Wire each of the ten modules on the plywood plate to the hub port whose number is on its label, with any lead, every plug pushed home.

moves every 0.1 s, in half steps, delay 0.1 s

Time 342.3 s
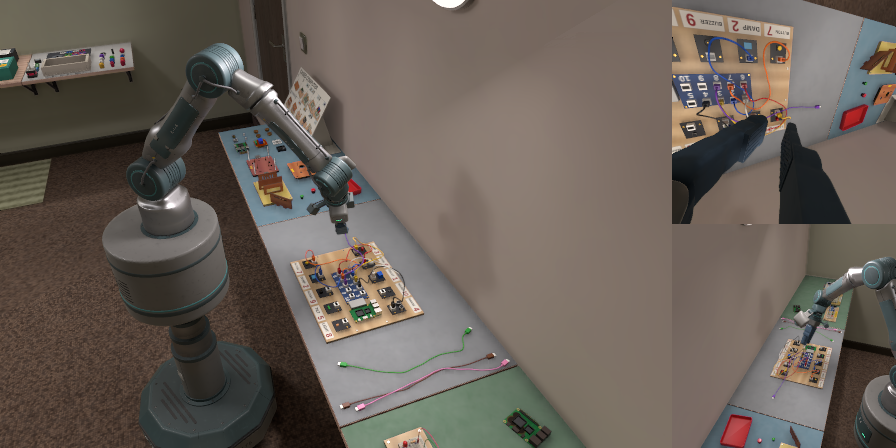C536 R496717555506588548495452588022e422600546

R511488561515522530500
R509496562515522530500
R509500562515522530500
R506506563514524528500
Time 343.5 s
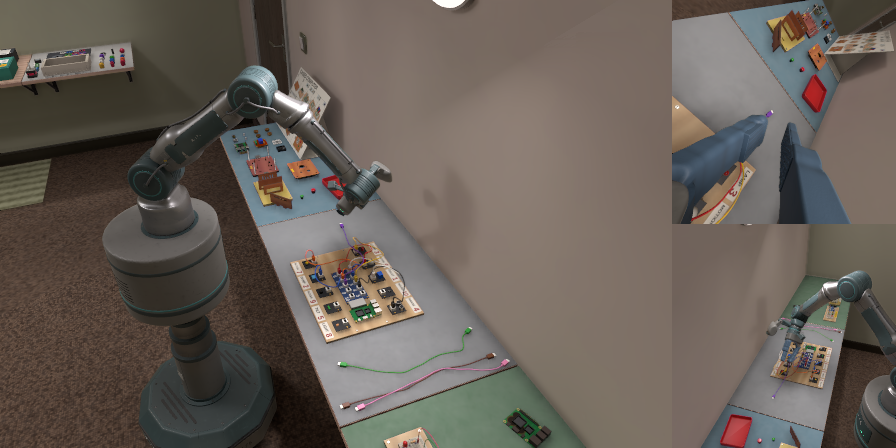C536 R500726592484566573565451558022e441616554

R494560561513524530500
R492568563514522528500
R490574562514522528500
R490576556513522525500
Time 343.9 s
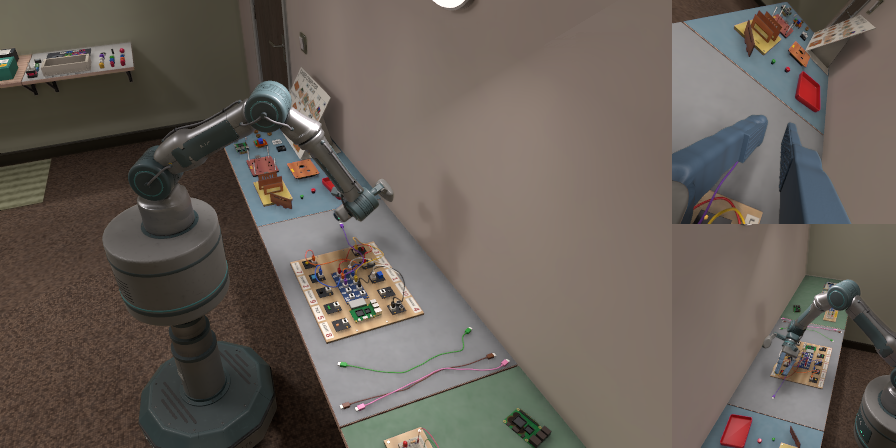C536 R499739605483556581582462543022e449628557

R490574549511520523500
R490564537509514518500
R490552528506510513500
R494536519504508508500
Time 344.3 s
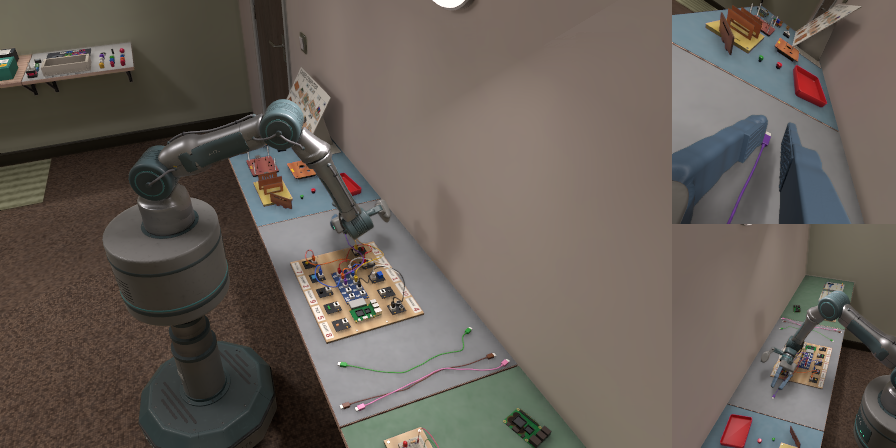C536 R498754614485547587592473530022e456641560

R494524513503506505500
R496510505
hold
hold
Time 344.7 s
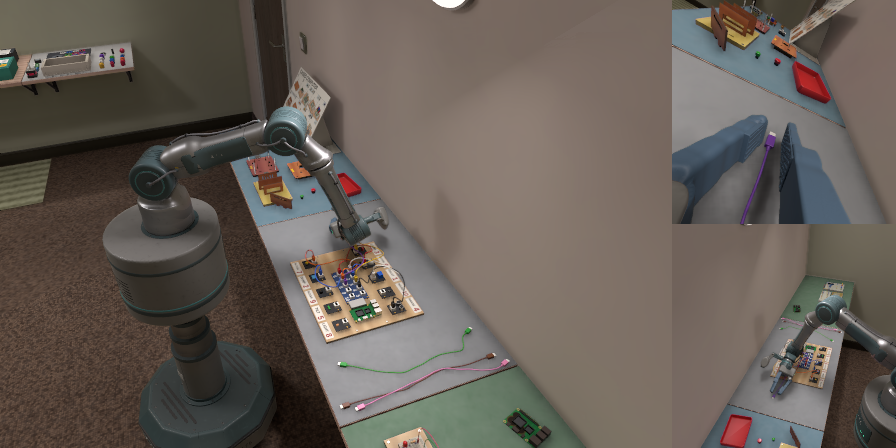C536 R497758616486545588593476527022e458647561

hold
R494508504500502500493
R492518510498506499500
R492520512
R494512506
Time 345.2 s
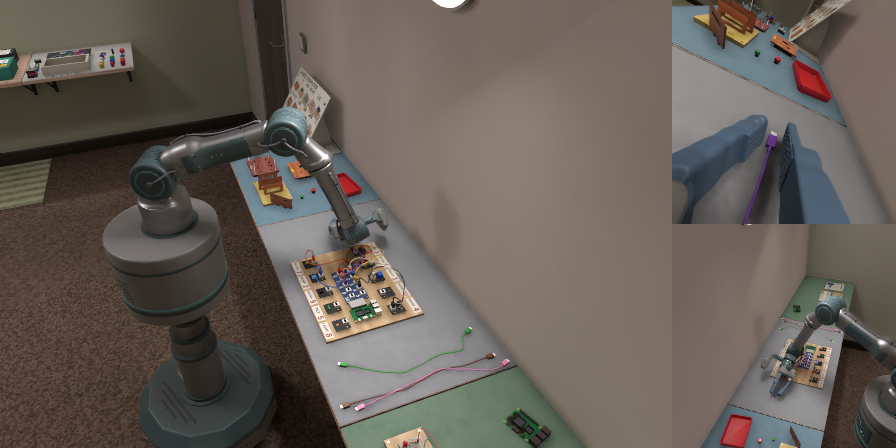C536 R497760617488546588594476525021e459648561

R495508503
R496504501
R497504501
R497504501500500500493
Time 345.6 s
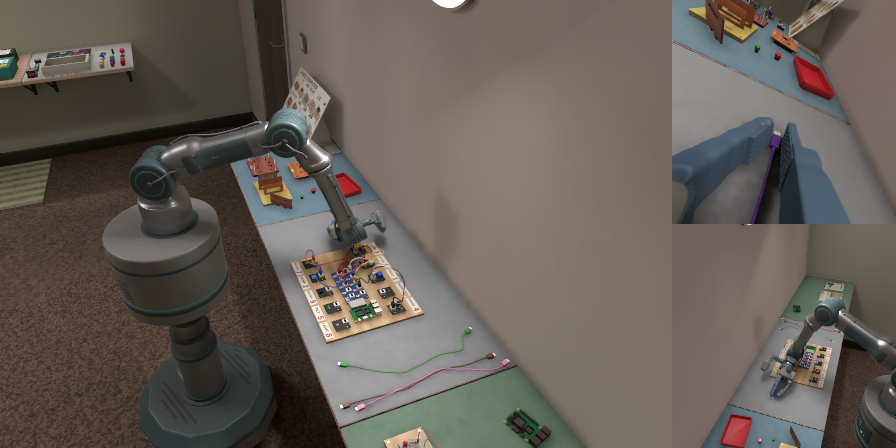C536 R496762618489546588594476524015e459649562

hold
hold
hold
hold
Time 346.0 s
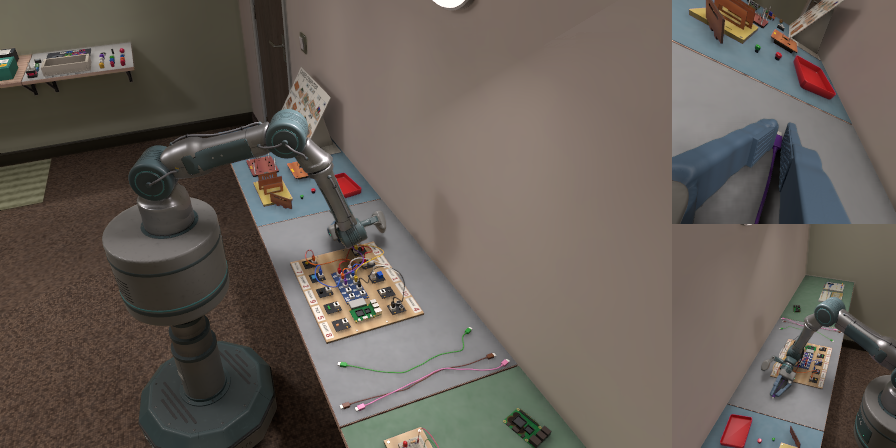C536 R496763618489546588594477524009e459649562

R499500502501500498497
R499498502
R497494501
R497488501
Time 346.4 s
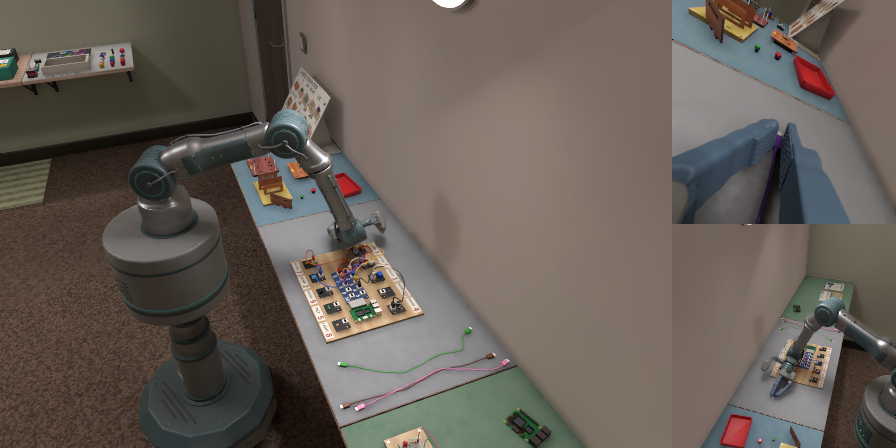C536 R496763618489546588594476524009e459649562

R497474495500500500500
R499464489
R499472489
R500486494
